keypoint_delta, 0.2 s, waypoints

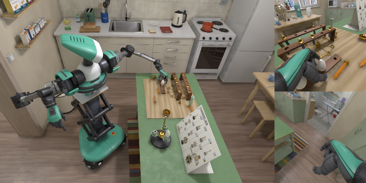R -404 899 665, 24 97 8, 29 1 -96, 42, tips 15 8 124, 15 86 125, 6 44 75, -10 40 66, -21 39 59. L 313 1214 1468, -14 86 -48, -96 0 28, 35, tips 15 -12 124, 15 -81 125, 7 -44 74, -10 -40 66, -21 -39 59. Base. Camera 1278, 3 68 73, 100 -4 0

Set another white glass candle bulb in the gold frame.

R499501499499499506502499497t500500500m500500500r500500500l500500500 L500501500506499497491499502t500495500i500505500m500500500r500500500l501500499 B500500500
